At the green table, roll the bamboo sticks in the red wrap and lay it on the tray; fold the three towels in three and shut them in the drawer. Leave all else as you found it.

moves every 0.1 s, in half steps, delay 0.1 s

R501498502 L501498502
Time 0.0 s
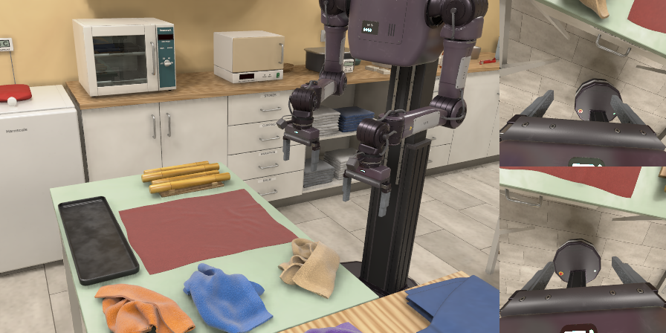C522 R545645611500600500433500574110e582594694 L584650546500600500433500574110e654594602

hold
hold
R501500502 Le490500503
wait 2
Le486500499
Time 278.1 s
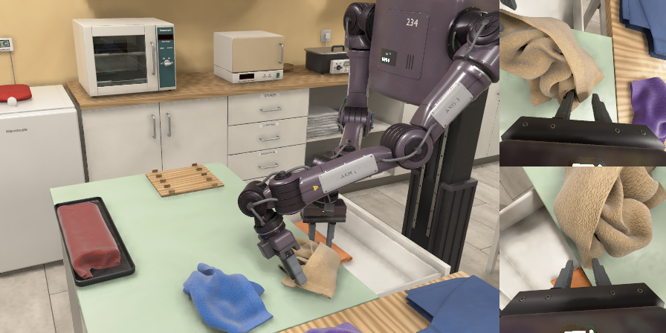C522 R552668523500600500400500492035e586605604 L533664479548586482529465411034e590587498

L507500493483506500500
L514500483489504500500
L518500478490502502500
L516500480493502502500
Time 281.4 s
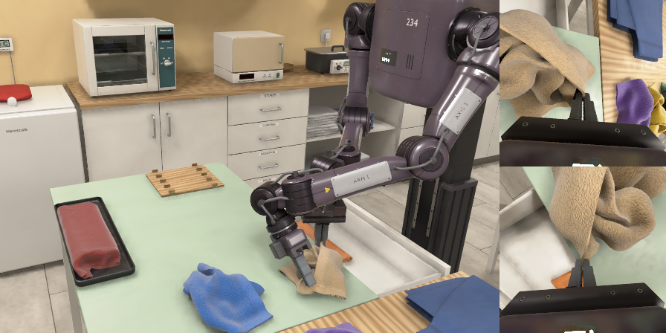C522 R551668523500600500400500492003e586605604 L540663474546582468525453416002e600592496

hold
R503498503500500500500 L501498501500500500504
hold
R500500503
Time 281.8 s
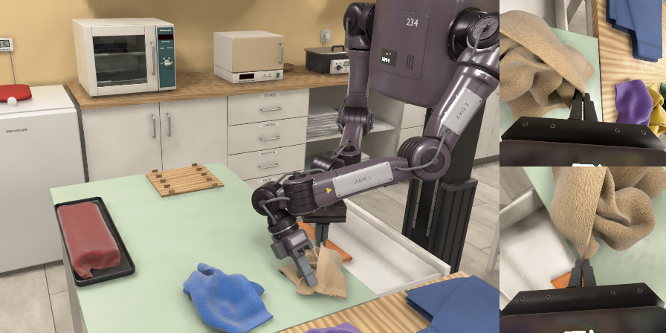C522 R552668523500600500400500492003e586605604 L540663473547582468525453416002e600593496

hold
hold
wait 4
L501500501
hold
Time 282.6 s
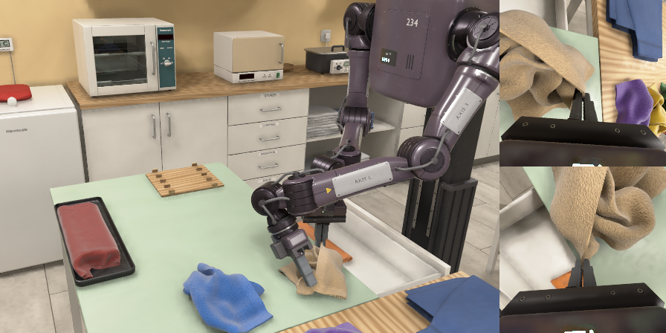C522 R552668523500600500400500492003e586605604 L540663473547582468525453416002e600593496

hold
R500496500 L501494501499500501500
R494476500 L500478503499492510500
R487454502499502501500 L497460503498482517500
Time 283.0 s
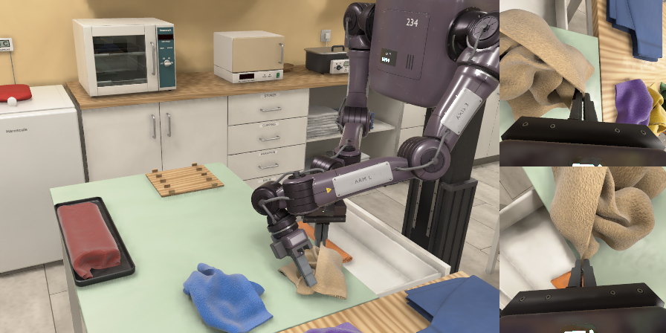C522 R551668523500600500400500492003e586605604 L540662473546583468526453416002e600593495

R483444503497502503500 L496450504498478520500
R486444503497502503500 L496450504498480520500
R484444502499502504500 L496450504496480521500
R484444502499502504500e460494498 L497450503496478521500
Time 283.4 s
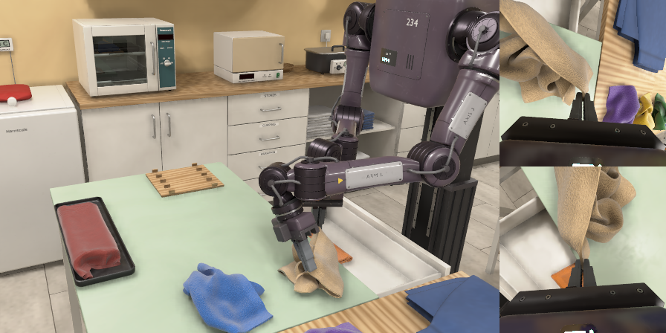C522 R548656524498600498400498494003e580605607 L539652474537589473546457422002e606597497

R484446502497502503500 L497450503499478521500
R483446503499502501500 L494450503499478521500
R478446506499500504500 L493450507499478521500e511506503
R471446511497496509500 L490452510499474521500
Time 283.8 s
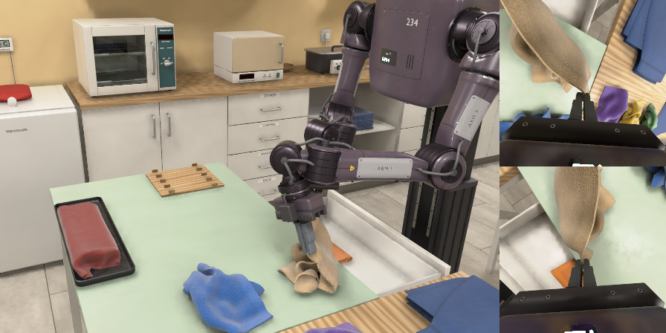C522 R544644524495600497400495495003e572604607 L537641474525594477565466432002e611599499

R469448512497494509500 L488452510499474521500
R468448511497494509500 L486452512498474523500
R466448509496494510500 L488452510498474523500
R468448511496494510500 L489452509499474521500
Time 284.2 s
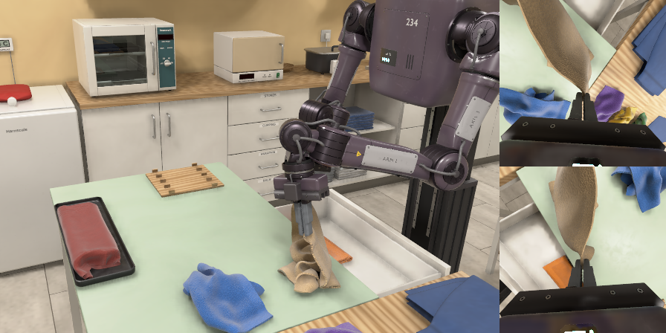C522 R536632526489599495401488491003e565602610 L534631476513597480582478447002e613600501

R468448511497494509500 L489450509499472521500
R468448511497494509500 L488450510499474521500
R469448509497492509500 L488450510499474521500
R468448511497492509500e470488499 L488450510499474524500
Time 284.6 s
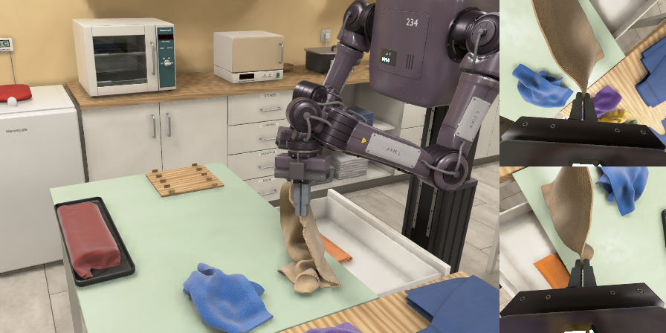C522 R529621528483598491403482486003e559600611 L531620478501598481593492465002e614600502

R468448511497494509500 L489452509499474524500
R469448509496494510500 L489452509499474521500
R471446511496494510500 L487450507499474521500
R468446511497494511500 L487448507499474521500
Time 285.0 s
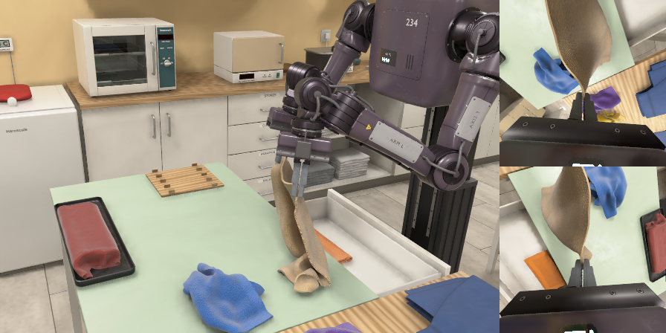C522 R522609530477597488405475482003e554598612 L528609480488597479598509484002e614600501

R463440509498492514500e496496490 L488440510502474524500
R458432510498490517500e508502483 L486432514505478527500
R459428511498488517500e512504476 L483426517506478525500
R458426510496488518500e513504469 L483426517506478525500
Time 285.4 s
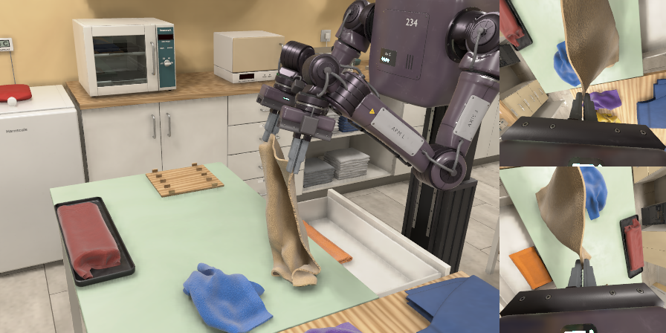C522 R513596532468593485409465476003e552597610 L525596482474594478596527503002e612599499

R456426508498488520500e515502461 L485428516506478525500
R458428510498488520500e509496459 L485428516508478527500
R458428510496490518500e495490465 L485426516506478528500
R458426510496490518500 L485426516505478527500
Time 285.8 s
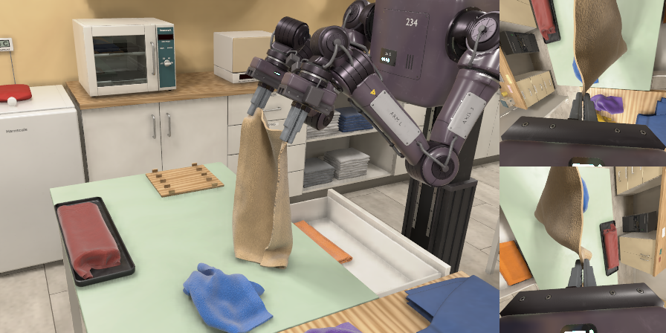C522 R503580534457588479418452469003e555597602 L521580486460589477587545521002e606597498

R458424510498488520500 L485426516506478525500
R461430509499488518500 L486432514508480524500
R478458506 L493458510505488515500
R494486503499498504500 L499486504500496506500
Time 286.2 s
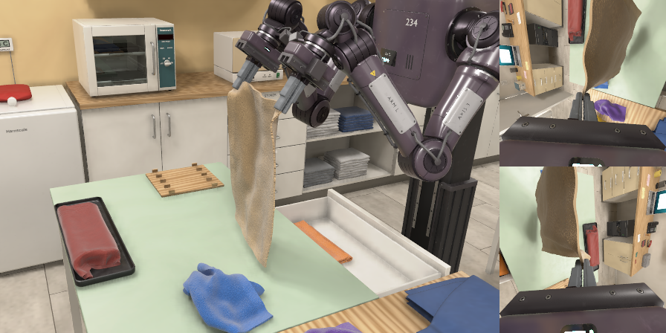C522 R494565536448581474427442464003e550593597 L517565489448581474573558536002e600592494

hold
hold
hold
hold
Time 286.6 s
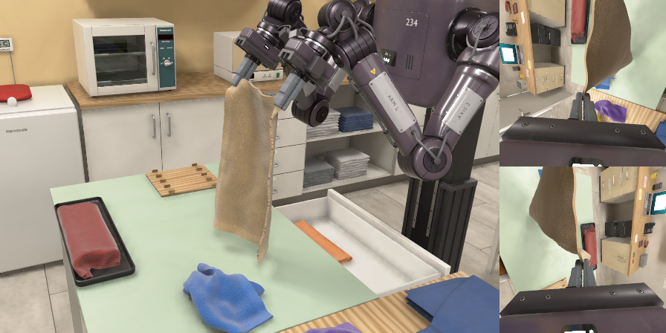C522 R494564536447581474428441464003e550593597 L517564489448581473572559536002e600592493

R503500500
hold
hold
hold
